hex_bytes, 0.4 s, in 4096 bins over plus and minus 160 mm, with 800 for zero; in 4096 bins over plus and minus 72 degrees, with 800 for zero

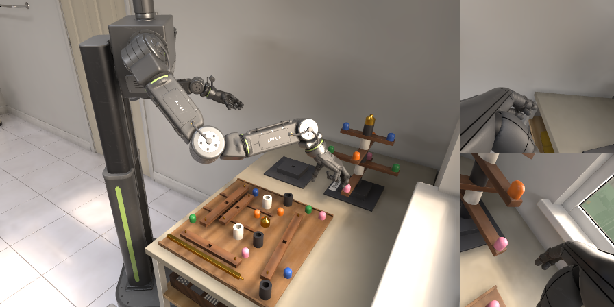R 311 582 856, 0 100 0, 96 0 -27, 79, tips 13 -7 104, 20 83 106, 5 86 105, -9 34 56, -18 33 50. L 22 542 1415, 64 51 -57, -58 -16 -80, 81, tips 13 10 103, 18 -89 104, 3 -90 105, -11 -90 102, -24 -88 86. Base. Camera 742, 0 49 87, 100 1 0

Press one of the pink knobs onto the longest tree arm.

8047FFB858008008007808028AA8047FF77C8037FF748800800800800800800800800800800800800800000800800800800800800800800800800800800800800800800800800
